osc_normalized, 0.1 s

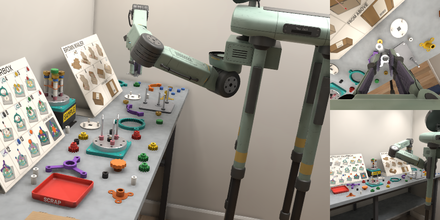R 615 -108 160, 0 0 -100, -57 -82 0, 20. Base. Camera 124 1693 600, 18 -93 -31, -97 -22 10

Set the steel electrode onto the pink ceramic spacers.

[0.000, 0.000, 0.000, 0.000, 0.000, 0.000, 0.77, 0.001, 0.006, 0.005]
